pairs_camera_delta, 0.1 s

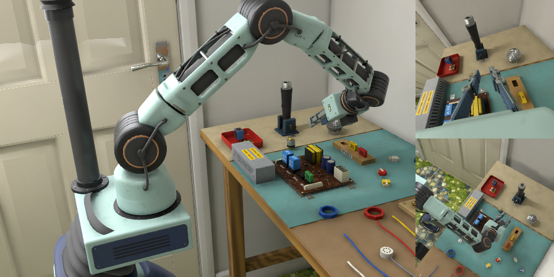R 323 -52 1438, -24 23 94, 94 -18 28, 28. Base. Camera 652, -6 -91 -40

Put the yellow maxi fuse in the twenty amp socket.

position x=+48 y=+4 z=-14 grip=-1
